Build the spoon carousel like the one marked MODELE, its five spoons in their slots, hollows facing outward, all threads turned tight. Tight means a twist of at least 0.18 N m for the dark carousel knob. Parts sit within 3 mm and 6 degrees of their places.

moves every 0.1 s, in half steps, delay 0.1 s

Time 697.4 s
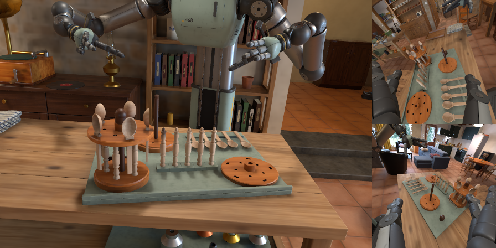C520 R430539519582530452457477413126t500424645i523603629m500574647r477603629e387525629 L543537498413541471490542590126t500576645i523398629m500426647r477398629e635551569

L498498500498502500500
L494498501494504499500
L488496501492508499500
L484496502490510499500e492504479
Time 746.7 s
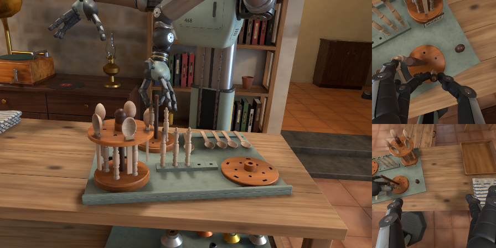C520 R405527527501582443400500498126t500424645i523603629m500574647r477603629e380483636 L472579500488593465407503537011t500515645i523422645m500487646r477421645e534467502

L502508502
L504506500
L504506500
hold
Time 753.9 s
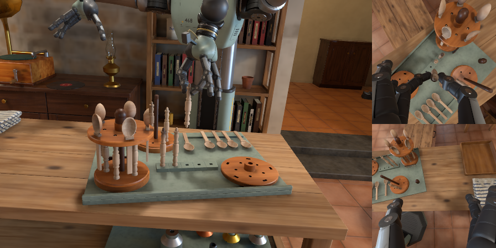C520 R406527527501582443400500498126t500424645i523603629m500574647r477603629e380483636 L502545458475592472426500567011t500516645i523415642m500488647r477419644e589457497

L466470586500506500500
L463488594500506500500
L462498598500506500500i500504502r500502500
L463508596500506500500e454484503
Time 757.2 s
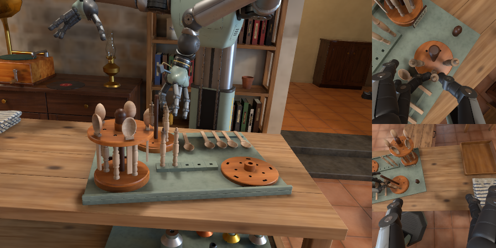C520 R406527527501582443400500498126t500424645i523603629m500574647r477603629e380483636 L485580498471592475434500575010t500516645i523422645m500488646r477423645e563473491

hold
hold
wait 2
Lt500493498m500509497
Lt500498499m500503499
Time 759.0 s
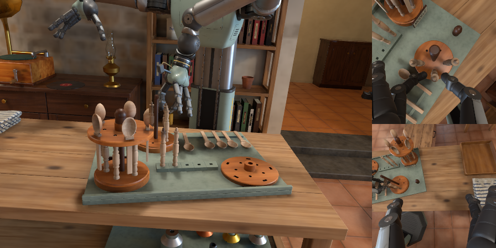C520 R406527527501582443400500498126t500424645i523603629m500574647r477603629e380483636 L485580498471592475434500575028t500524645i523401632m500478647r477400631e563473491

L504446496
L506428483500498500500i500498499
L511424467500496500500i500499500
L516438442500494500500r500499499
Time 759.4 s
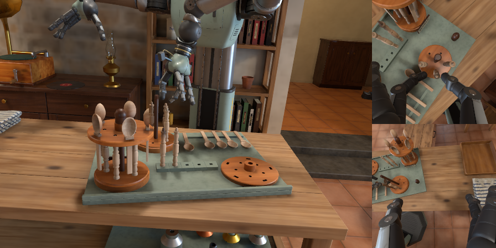C520 R405527527501582443400500498126t500424645i523603629m500574647r477603629e380483636 L486566494471592475433500574028t500524645i523397628m500478647r477398630e569464493

L520462420500494498500
L523482407500494498500
L523494405500494500500e526504499
L523500407500494500500
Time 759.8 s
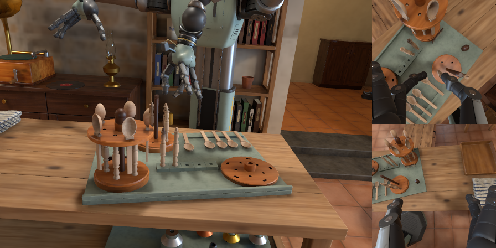C520 R406527527501582443400500498126t500424645i523603629m500574647r477603629e380483636 L490561474473593474430500571028t500524645i523398629m500478647r477399630e577463493

L523500409500494500500
L522506413500494500500
L520518418498494500500
L518536434498494500500
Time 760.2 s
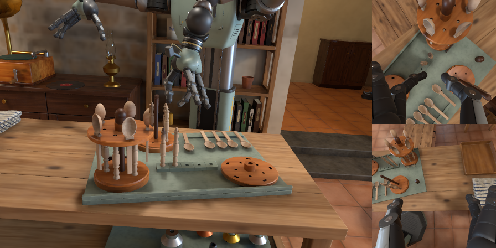C520 R406527527501582443400500498126t500424645i523603629m500574647r477603629e380484636 L495564452475593472427500568028t500524645i523398629m500478647r477399630e579466492

L512550457
L506548479498496502500
L505536493
L504516502
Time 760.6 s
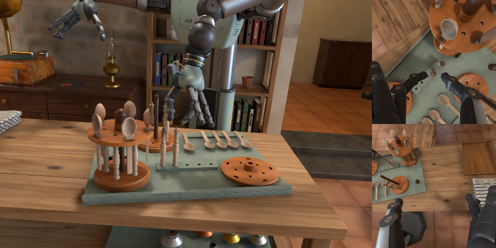C520 R406527527501582443400500498126t500424645i523603629m500574647r477603629e380484636 L496573448475592471425500566028t500524645i523398629m500478647r477399630e577473491

L504504502500500500500
L502498502
hold
hold
L502500502
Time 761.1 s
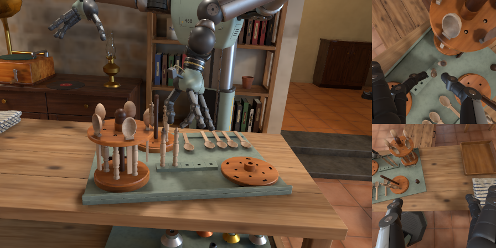C520 R406527527501582443400500498126t500424645i523603629m500574647r477603629e380484636 L496574448475592471425500566028t500524645i523398629m500478647r477399630e577473491

L502516502
L502534502
L502540502
L502534502
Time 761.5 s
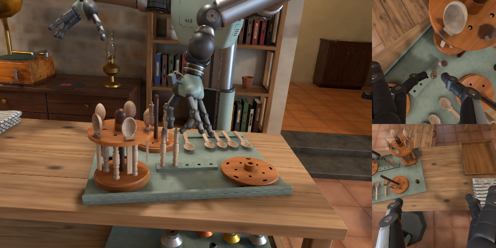C520 R406527527501582443400500498126t500424645i523603629m500574647r477603629e380484636 L496581448475592471425500566028t500524645i523398629m500478647r477399630e576477490

L502518502
hold
L502498502
Lt500497500m500502500
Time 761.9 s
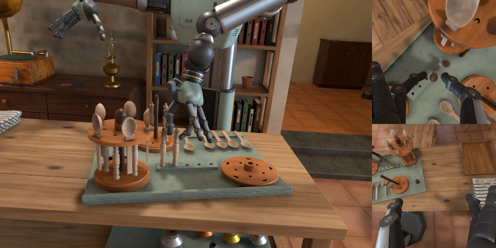C520 R406527527501582443400500498126t500424645i523603629m500574647r477603629e380484636 L496582448475592471425500566028t500524645i523398629m500478647r477399630e576478490

Lt500494500m500506500
hold
Lt500494500m500506500
Lt500494500m500506500
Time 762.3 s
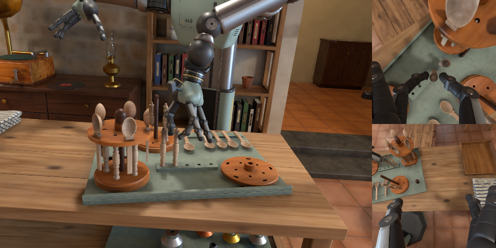C520 R406527527501582443400500498126t500424645i523603629m500574647r477603629e380484636 L496582448475592471425500566017t500518645i523398629m500484647r477399630e576478490

Lt500494500m500506500
Lt500494500m500503500
Lt500497498m500506497r500499499
Lt500495497i500502502m500511495r500501501
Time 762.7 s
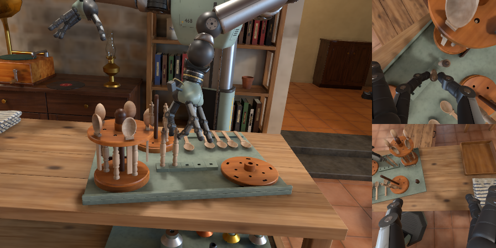C520 R406527527501582443400500498126t500424645i523603629m500574647r477603629e380484636 L496582448475592471425500566012t500515646i523398629m500485648r477399631e576478490

Lt500492496i500506505m500516493r500505504
L502494502i500508506m500514494r500508506
L502470502i500507506r500507506
L499446508500502500500i500506505r500506505e503466506
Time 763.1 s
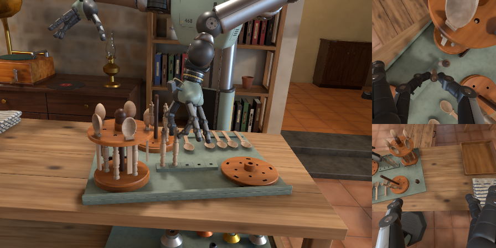C520 R406527527501582443400500498126t500424645i523603629m500574647r477603629e380484636 L496578448475592471425500566011t500515645i523405636m500487647r477406636e576477490

L485434528500508500500i500507504r500507504e499456508
L469438549500514500500
L455458569500518500500r500503502
L448482580502520498500
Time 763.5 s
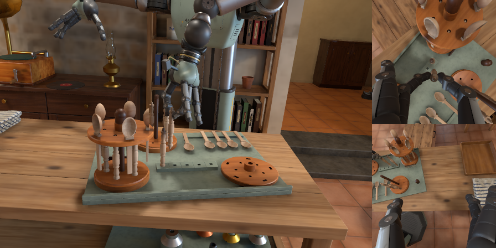C520 R406527527501582443400500498126t500424645i523603629m500574647r477603629e380483636 L488568460472592474433500574011t500515645i523415643m500487647r477415643e575469492

L442496584502520500500
L442500586500518500500
L444502586500518500500
L446504584500518500500
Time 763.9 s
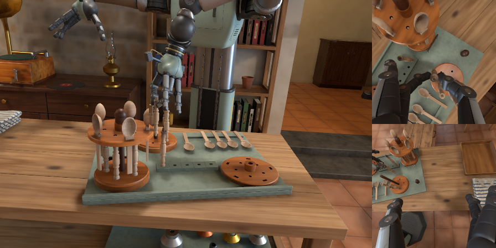C520 R405527527501582443400500498126t500424645i523603629m500574647r477603629e380483636 L474568478469593479444500583011t500515645i523416643m500487647r477414642e565468492

L453514573500516502500
L462526558500514502500
L479538534500510500500
L495538513
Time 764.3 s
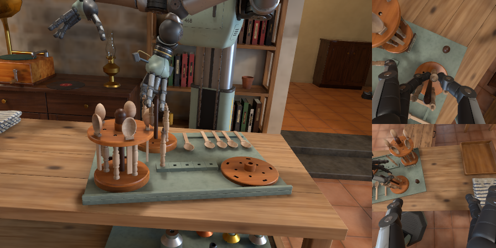C520 R405527527501582443400500498126t500424645i523603629m500574647r477603629e380483636 L467574489467593481452500588011t500515645i523416643m500487647r477414642e556471493

L502522504
L504506502500500502500
hold
hold
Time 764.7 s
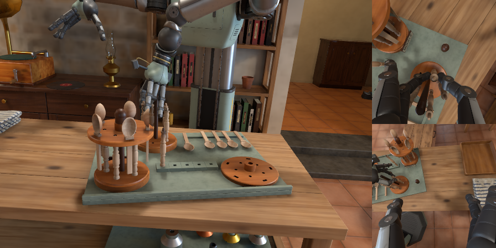C520 R406527527501582443400500498126t500424645i523603629m500574647r477603629e380483636 L467576489467592482452500588011t500515645i523416643m500487647r477414642e555473493

hold
L502498496
L503500494
L504502496
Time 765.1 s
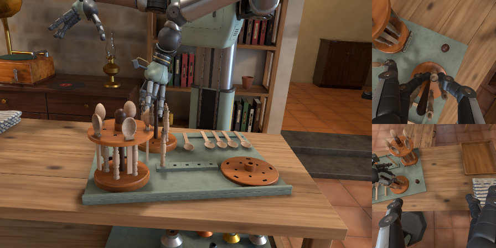C520 R405527527501582443400500498126t500424645i523603629m500574647r477603629e380483636 L467576488467592482452500588011t500515645i523416643m500487647r477414642e556473493

L504506500
L502508502
L502508504
L502508502
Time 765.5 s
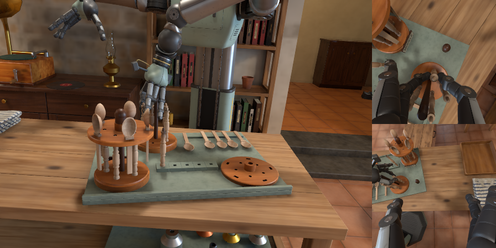C520 R406527527501582443400500498126t500424645i523603629m500574647r477603629e380483636 L467579488467592482452500588011t500515645i523416643m500487647r477414642e555474492

L502508502
L502508502e494502501
L504506502e494502501
Le496504500
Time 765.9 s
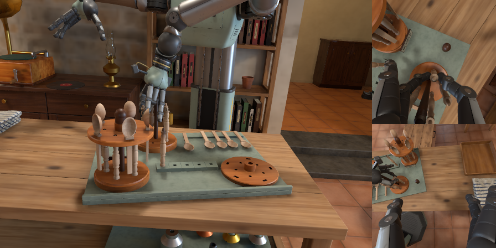C520 R406527527501582443400500498126t500424645i523603629m500574647r477603629e380483636 L467580488466592481452500588011t500515645i523416643m500487646r477413642e555475492

L504502502
L502498500
hold
hold
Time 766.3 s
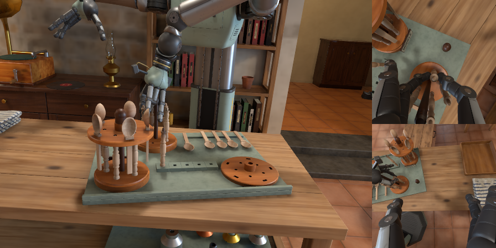C520 R406527527501582443400500498126t500424645i523603629m500574647r477603629e380483636 L467580488466592482452500588011t500515645i523416643m500487646r477413642e555475492

hold
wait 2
Lt500494498i500496498m500509497
Lt500498499i500499499m500503499r500499500
Lt500501500i500501500m500499500
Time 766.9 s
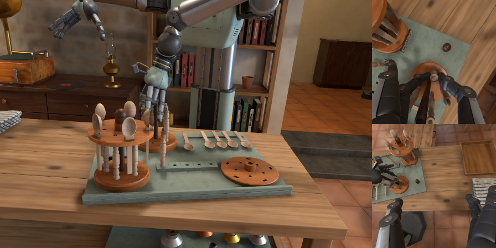C520 R406527527501582443400500498126t500424645i523603629m500574647r477603629e380483636 L467580488467592482452500588011t500515645i523415643m500487647r477413642e555475492

Li500501501
Lt500501500i500503502
Lt500501500m500499500
Lt500504500i500497499m500497500r500498499
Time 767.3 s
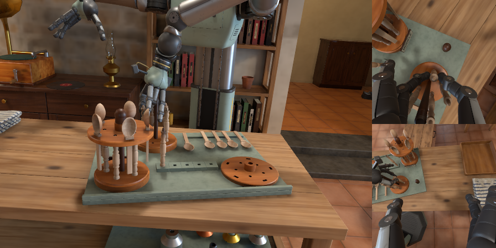C520 R406527527501582443400500498126t500424645i523603629m500574647r477603629e380483636 L467580488467592482452500588014t500517645i523417644m500485647r477413641e555475492

Lt500508500i500490493m500493500r500493495
Lt500506500i500485490r500490492
Li500489492m500496500r500494495
Li500486489r500494496
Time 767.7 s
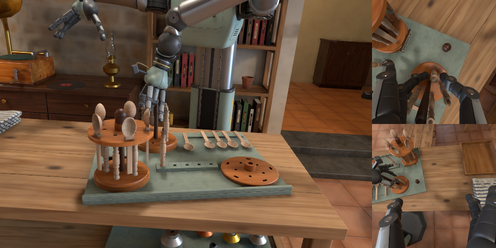C520 R406527527501582443400500498126t500424645i523603629m500574647r477603629e380483636 L467580488467592482452500588026t500522645i523410639m500479647r477409638e555475492

Lr500489491
L504492502
L504472502i500493494r500492493
L506450497500498500500i500496496m500499500
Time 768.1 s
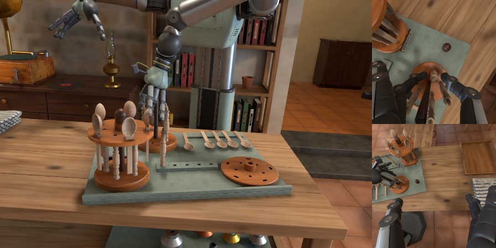C520 R405527527501582443400500498126t500424645i523603629m500574647r477603629e380483636 L467578488466592482452500588027t500523645i523401632m500479647r477401632e555474493

L514446477500492500500i500496496r500496496
L526454453500484500500i500498498r500496496
L535472432500476500500r500496496
L542490419500472498500
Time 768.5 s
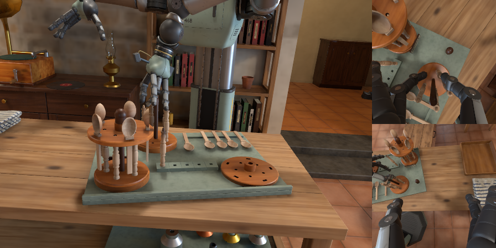C520 R406527527501582443400500498126t500424645i523603629m500574647r477603629e380483636 L471569481468592479444500583028t500523645i523397629m500478647r477401632e561469493

L544498413500472500500
L544498415500472500500
L544498415500472500500
L542498419498472500500
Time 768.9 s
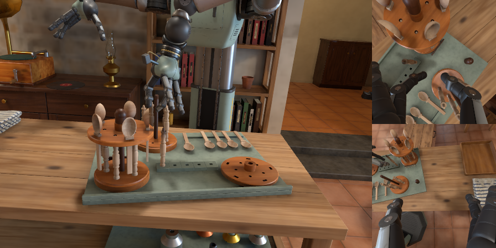C520 R406527527501582443400500498126t500424645i523603629m500574647r477603629e380483636 L480568461474593473428500569028t500523645i523397629m500478647r477401632e565470492

L537504430498476502500
L530510443498480502500
L517522468
L505528491
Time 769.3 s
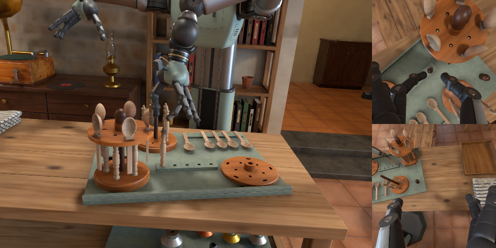C520 R406527527501582443400500498126t500424645i523603629m500574647r477603629e380483636 L487570447478592468417500556028t500523645i523397629m500478647r477401632e567473491

L502518502500500500500
hold
hold
hold
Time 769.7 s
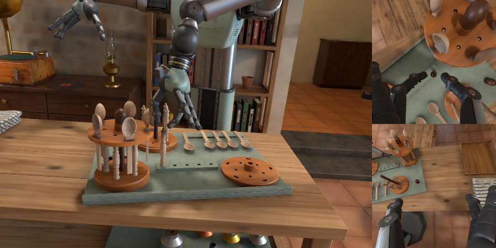C520 R405527527501582443400500498126t500424645i523603629m500574647r477603629e380483636 L487574446479592469417500556028t500523645i523397629m500478647r477401632e566475491

L504516502
L502534502
L502540500
L502532500
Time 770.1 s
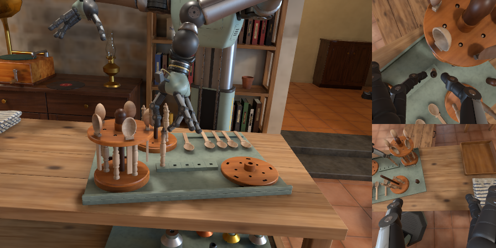C520 R406527527501582443400500498126t500424645i523603629m500574647r477603629e380483636 L487579446479592469417500556028t500523645i523397629m500478647r477401632e565478490

L502520504
L502504502
hold
Lt500498500m500502500r500496497
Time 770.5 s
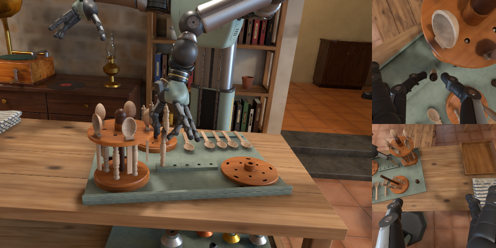C520 R406527527501582443400500498126t500424645i523603629m500574647r477603629e380483636 L487582446479592468417500556028t500523645i523397629m500478647r477401632e565480490

Lt500495500m500506500
hold
L502498502t500495500m500506500
Lt500495500m500506500
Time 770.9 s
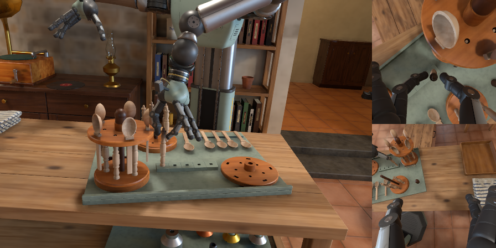C520 R406527527501582443400500498126t500424645i523603629m500574647r477603629e380483636 L487582446479592468417500556018t500519645i523397629m500483647r477398630e565480490

Lt500495500m500506500
Lt500495500m500506500
Lt500498499m500503498
Lt500496498i500503503m500508496r500502502
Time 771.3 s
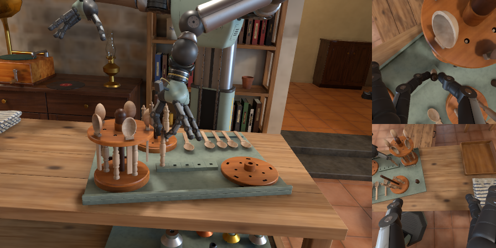C520 R406527527501582443400500498126t500424645i523603629m500574647r477603629e380483636 L487582446479592468417500556012t500516646i523397629m500486648r477398629e565480490

Lt500493497i500506505m500513494r500506505
L502494502t500491496i500506505m500514494
L502474502i500506505r500506505e496482502
L503452506500498500500i500506505m500513495r500506505
